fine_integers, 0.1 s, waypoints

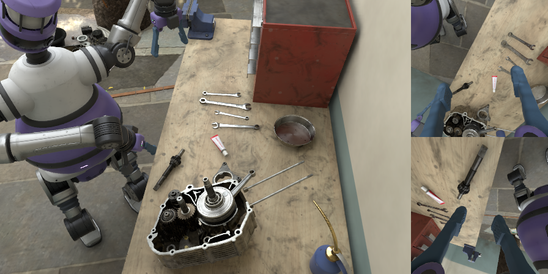R 445 120 150, -20 46 -87, -79 -60 -14, 45. L 271 354 328, 0 0 -100, 0 100 0, 100. Camera 1068 -105 961, -51 38 -77, 61 79 -1
44485,11965,14977,-24851,11716,5519,4463,27069,35350,32779,-25,31392,-33,10000

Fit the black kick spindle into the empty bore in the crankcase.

47237,13331,9927,-22880,13824,7047,4463,27071,35340,32781,-24,31400,-33,10000
